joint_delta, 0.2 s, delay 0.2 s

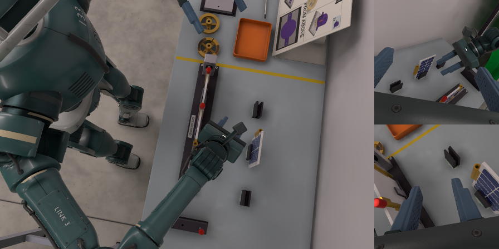R joints 99 43 -113 106 -81 28 -11, 501 -55 207, 29 64 -71, 92 -40 0, 40. L joints 29 51 -2 139 -103 63 16, 415 149 410, 63 -72 -29, -72 -68 11, 110. Torso joints 490. Base. Camera 410 -262 1070, -4 21 -98, 98 18 0

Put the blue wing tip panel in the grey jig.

R358454683225739732040503 L502500500500501501501500 T499 B500500500
